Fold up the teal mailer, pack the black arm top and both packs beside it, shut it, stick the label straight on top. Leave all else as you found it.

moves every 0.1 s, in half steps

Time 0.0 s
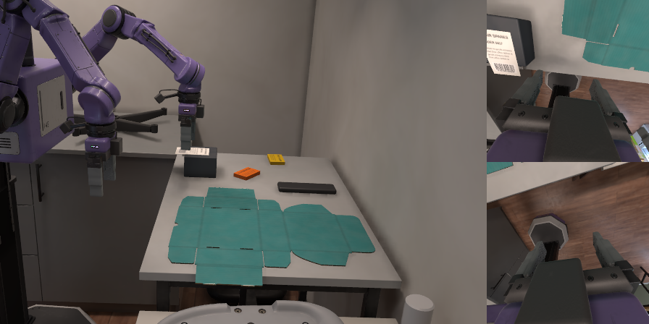C519 R423613520500600500497500400094e368507558 L466610603500600500497500400094e404525652

hold
B500500497
B500500490
B500500479
R499500498 B500500467
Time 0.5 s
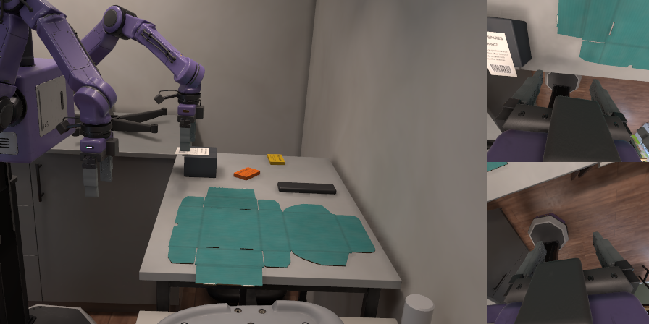C519 R420613517500600500493500400094e367507557 L466610599500600500493500400094e405525650

L499500496 B500500456
B500500446
R499500498 B500500438
B500500430
R498500499 B500500424
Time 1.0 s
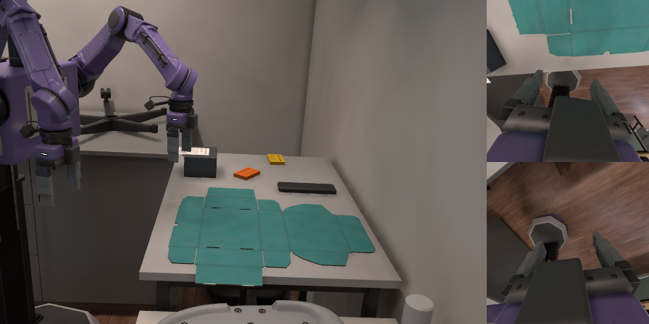C519 R401613501500600500473500404094e358507551 L462610572500600500473500404094e413525636

L499498498 B500500418
R498500499 B500500415
B500500412
B500500412
B500500412
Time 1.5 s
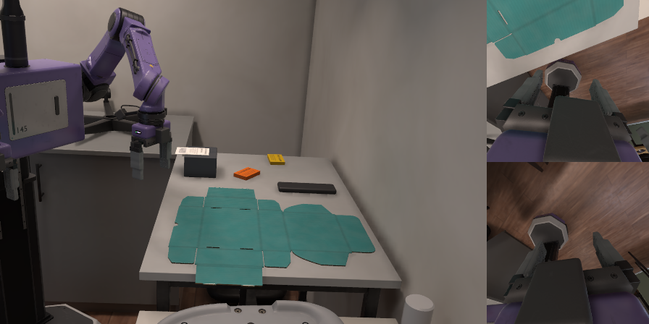C519 R368614485500600500446500416094e342507546 L447610535500600500446500416094e419525611

B500500414
B500500418
B500500423
B500500430
B500500437
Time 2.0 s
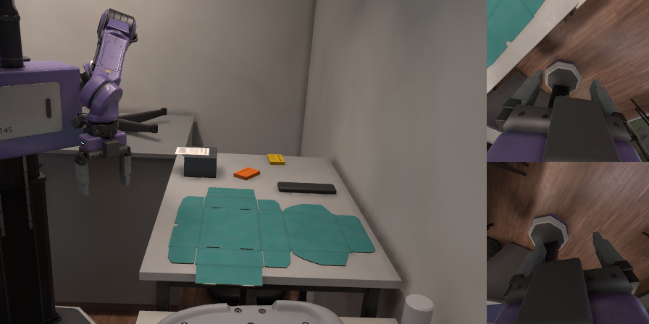C519 R335614480500600500426500433094e326507546 L425610507500600500426500433094e418525587

L501500502 B500500446
B500500455
B500500466
R502500501 B500500477
L504500501 B500500488
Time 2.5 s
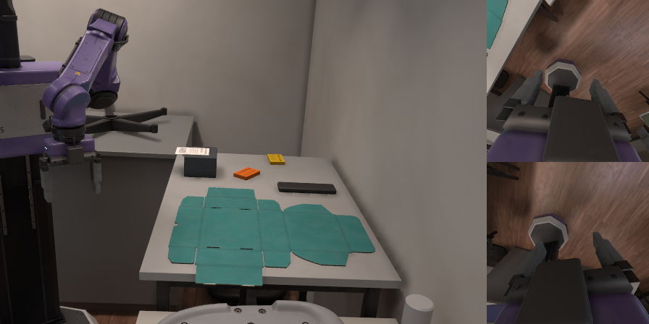C519 R320614481500600500418500443094e318507547 L412610496500600500418500443094e414525575

R504500501 L503500503 B504500496
B514500501
B528500501
B541500501
R506504491 B552500500
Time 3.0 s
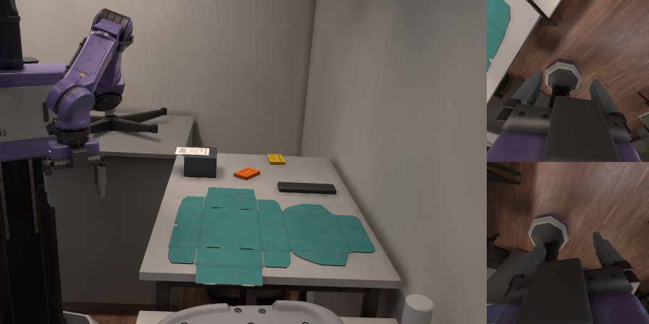C519 R326613472500600499418500443094e323507540 L419609487500600500418500443094e420525567

B560500500
L503502497 B567500500
B570500500
B570500500
B567500499
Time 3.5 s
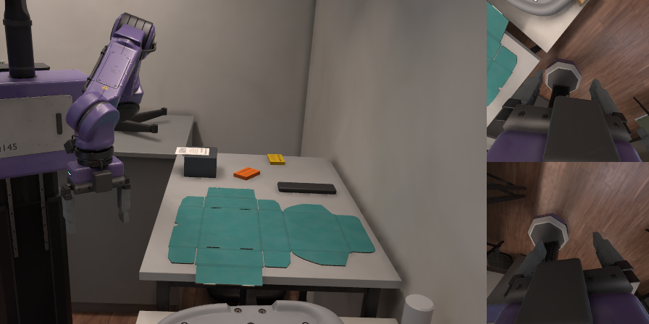C519 R346614444500600500418500443094e341507513 L438610459500600500418500443094e438525541

B561500500
B553500500
B542500500
B530500500
B516500500
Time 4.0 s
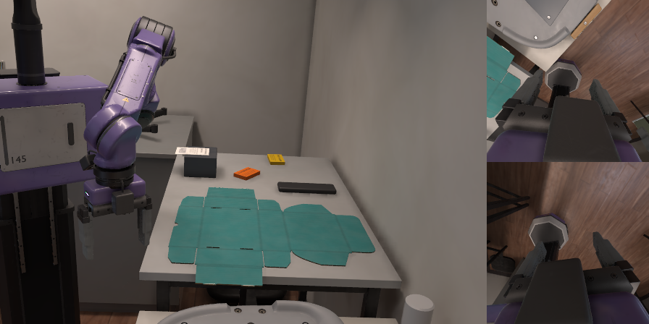C519 R358614425500600500418500443094e355507493 L451610441500600500418500443094e452525521

B505500503
B500500510
B499500521
L501500502 B500500533
L506502500 B500500544
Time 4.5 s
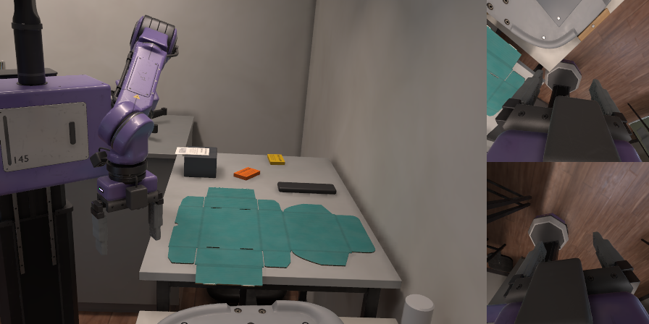C519 R364613425500600500421500439094e359507492 L455609445500600500421500439094e454525524

R507500498 B500500554
B500500563
L499498504 B500500570
B500500577
L501500502 B500500582
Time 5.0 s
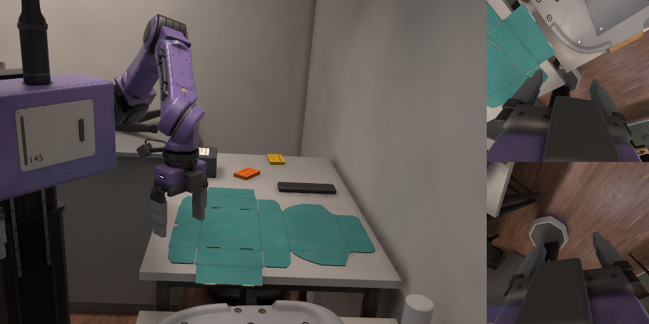C519 R395613427500600500438500422094e371507490 L478610469500600500438500422094e457525542

B500500585
L501500502 B500500587
B500500588
B500500588
R499500502 B500500585
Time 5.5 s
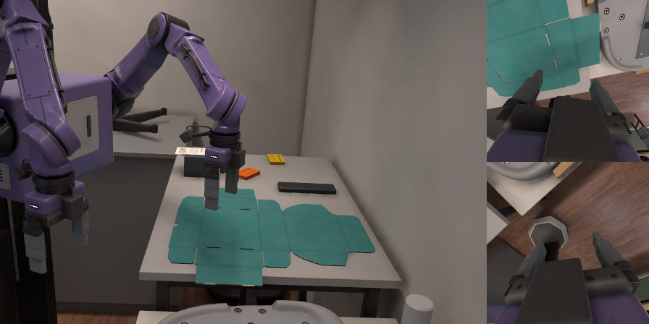C519 R429613440500600500464500407094e388507493 L497610505500600500464500407094e455525568

B500500581
B500500575
B500500569
B500500561
B500500552
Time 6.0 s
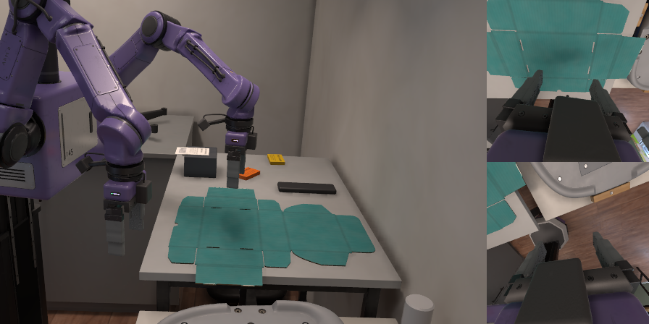C519 R452613456500600500485500401094e401507499 L503610534500600500485500401094e447525589

R499500498 L499500498 B500500541
B500500531
L499500496 B500500520
R499500498
R497500497
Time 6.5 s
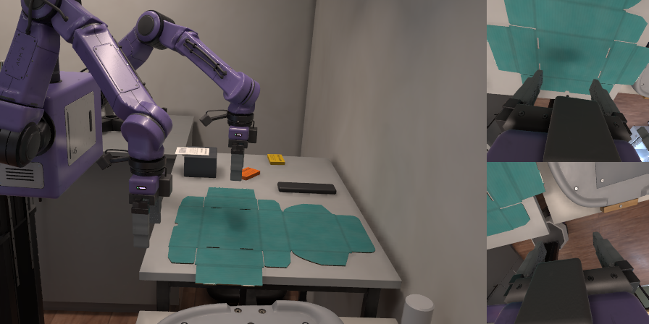C519 R460613464500600500495500400094e406507502 L504610546500600500495500400094e443525596

hold
L501500498
hold
hold
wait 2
Re501510513 Le498504501
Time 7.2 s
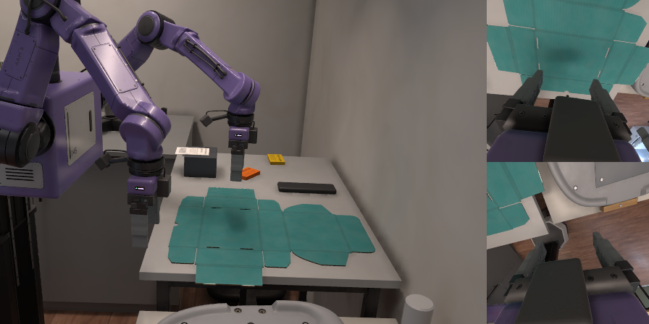C519 R460614463500600500495500400094e406507502 L504610546500600500495500400094e443525595

Re499516520
hold
hold
hold
hold
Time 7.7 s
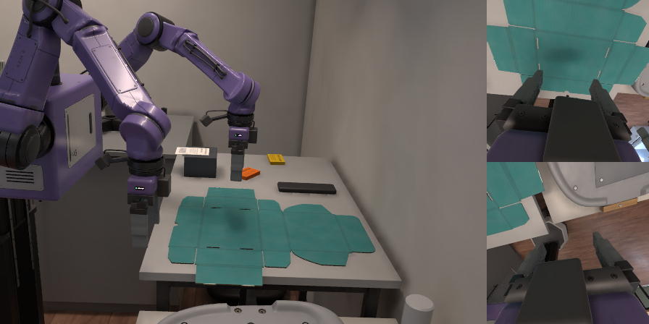C519 R460613463500600500495500400094e406509504 L504610546500600500495500400094e443526596

hold
R502504507501498502500
R507512519502492509500e515504492
R515522537501484519500e531506479
R522534556502474530500e547508463
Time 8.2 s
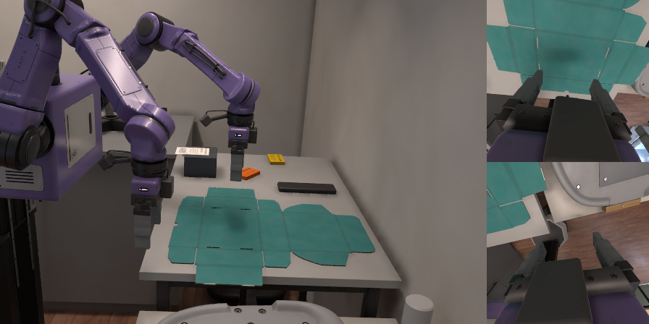C519 R461615465496600500498500400094e408510503 L504610546500600500495500400094e443526596

R533542577503466536500e566514450
R545546595502458538500e579522437
R557544611501454534500e588532427
R571536621501456527500e593544418
R588524626500460515500e595558410
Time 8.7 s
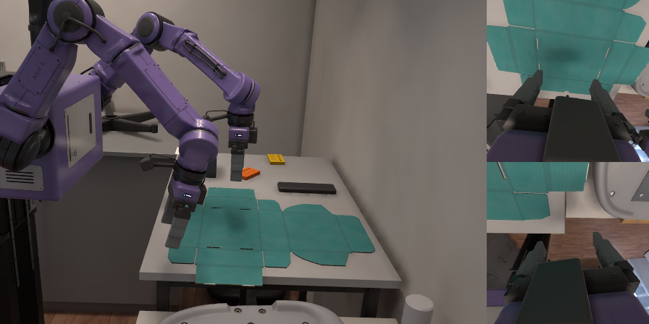C519 R470624484472596497526504403094e423515491 L504610546500600500495500400094e442526596

R608508621502470501500e592570405
R627488603504484486500e585580403
R643470576504500476500e574586402
R650458541505518468500e561590407
R650450504506532464500e549588412
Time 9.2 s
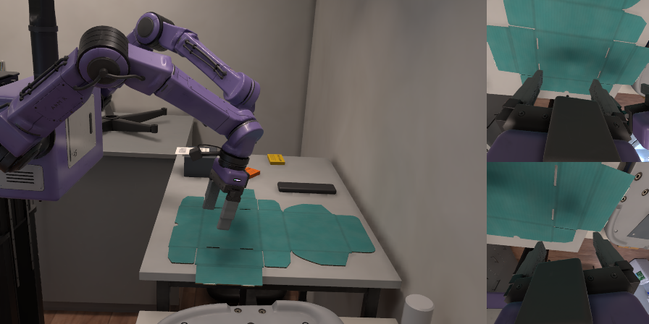C519 R492622503476597494538503407094e440531472 L504610546500600500495500400094e442526596

R639452470505542466500e534582420
R621456444504546470500e523574430
R598466431502546476500e515562444
R572476435501538482500e508548457
R544484452499526487500e504528472
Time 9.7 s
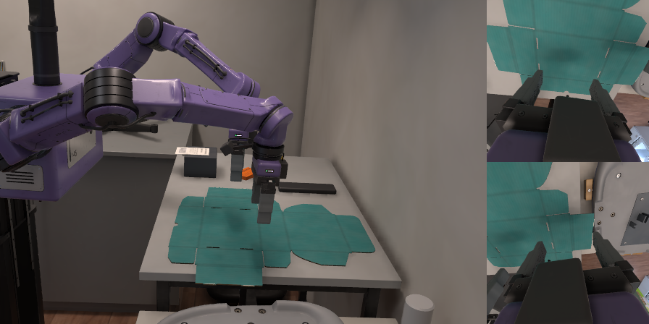C519 R518614496496600500510500401094e445545459 L504610546500600500495500400094e442526596

R521492475
hold
hold
R499500502500500500500
hold
hold
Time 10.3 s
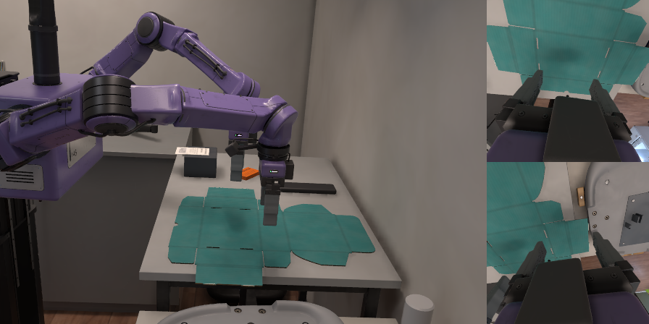C519 R522612491500600500502500400094e446547457 L504610546500600500495500400094e443526595

R502510501500500500481 L515512514496498501480
R504522501500500500460 L533526530492496500460
R508536500500500500471 L555544548485494500460
R514546502500500500463 L569556558484494500460
R516556500 L578566565481492501461
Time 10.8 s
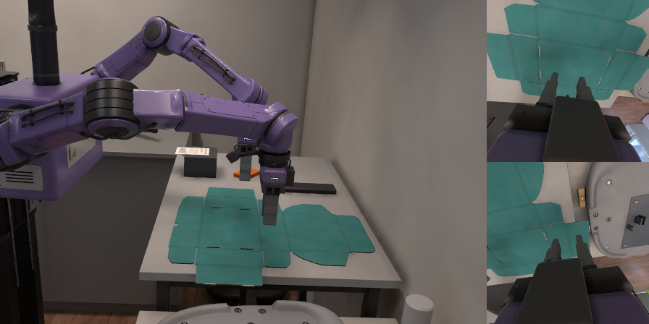C519 R523617491500600500502500400018e447549458 L511615552500600494497494400023e447530600

R518566503500500500482 L578574565482492499477
R520586501 L574592555484494500500
R527604501e528564520 L566608545488496499500
R527604501 L551606526
R522588502 L534590513496498499500
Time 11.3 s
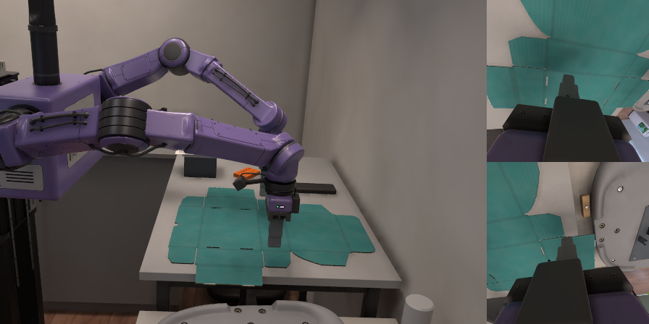C519 R527634491500600500502500400000e452559462 L525634562499599483501483401000e457546607

R513554499 L518554503
L504524499
hold
L498500499
hold
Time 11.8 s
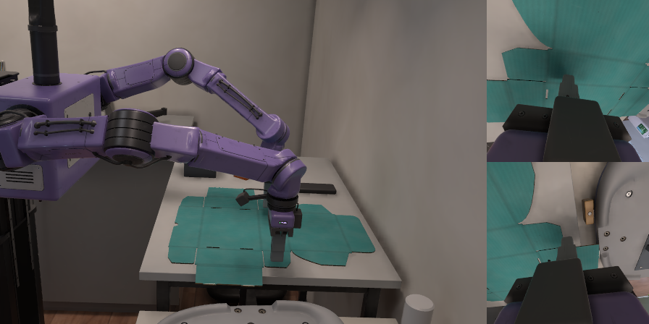C519 R529641491500600500502500400000e453563463 L527641563500598483502483402000e460551606

hold
R493520496 L495520495
R486536492502502501500 L488536491501502498500
R484544491 L488544491
R490538497 L494536492
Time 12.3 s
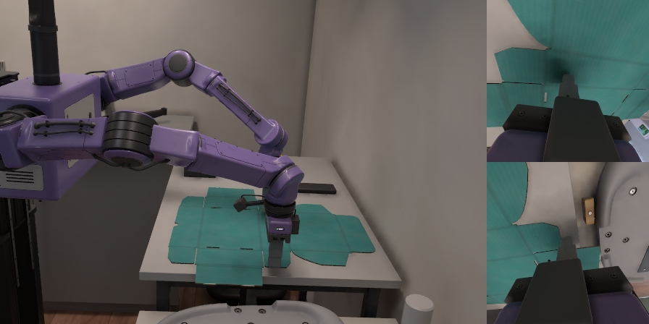C519 R527645491500600500501500400000e453564462 L526645562500599483501483401000e460552605

R496522505 L499520498
R498510514 L500510500
R500500515
R501498513
R502488509500500500500
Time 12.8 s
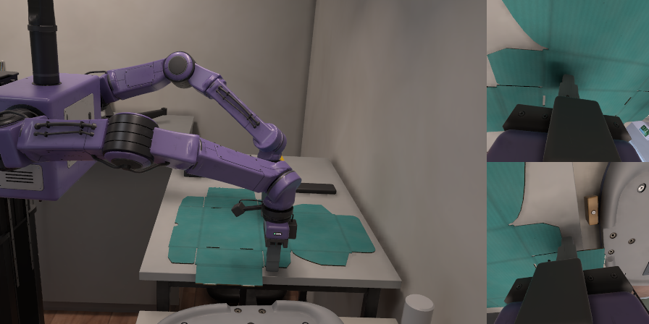C519 R527648492500600500501500400000e453565463 L526647561501598483501483402000e460553605

R502478507
R501464511
R500454515
R500446523e496478501
R501442534
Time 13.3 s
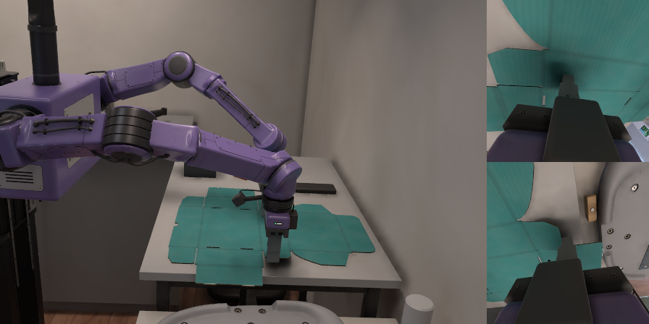C519 R527641493500600500501500400000e453561463 L526647561501599483501483401000e460553605

R502446546
R501454558
R501470571
R501488581
R499508587510500501500
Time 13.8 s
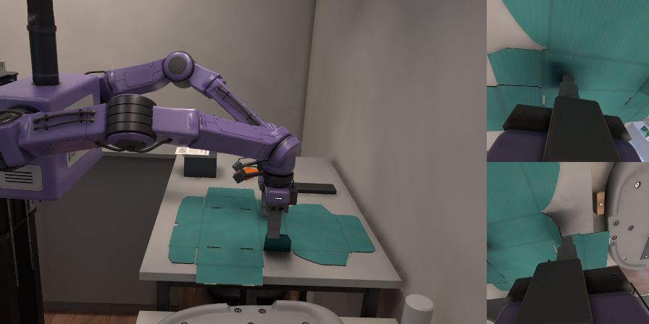C519 R527632502500600500500500400000e453557468 L526647561501599483501483401000e460553604

R501522587516500500500
R502524577523500500500e508528510 L500506500499500502500
R500534568525500501500
R501544558523500500500
R501548548516500500500 L501504504
